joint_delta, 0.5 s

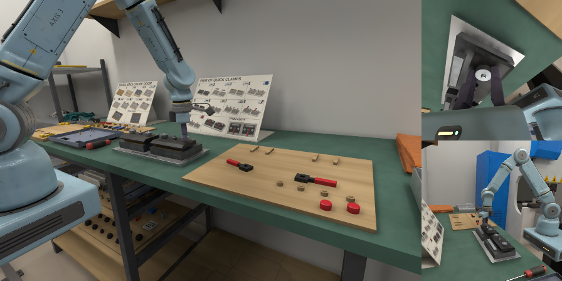R joints 31 32 15 118 -24 36 -146, 474 -150 78, 1 0 -100, -76 -65 0, 27. Torso joints 538. Base. Camera -61 -630 267, 79 55 -28, 56 -83 -6

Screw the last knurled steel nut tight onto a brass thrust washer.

R432490420509581487756489 B500500500
